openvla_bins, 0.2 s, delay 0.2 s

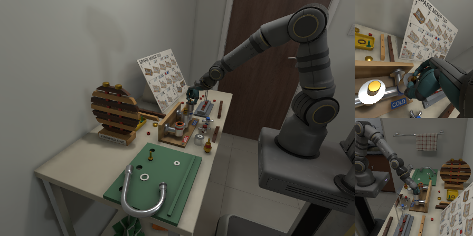R 61 -72 912, -25 89 39, -43 -46 77, 9, tips 15 23 90, 15 53 92, 5 37 60. Base. Camera 493, 6 -87 -49

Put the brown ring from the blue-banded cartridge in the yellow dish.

129 122 125 128 128 128 22 128 128 128 128 128 128 128 128 128 128 128 128
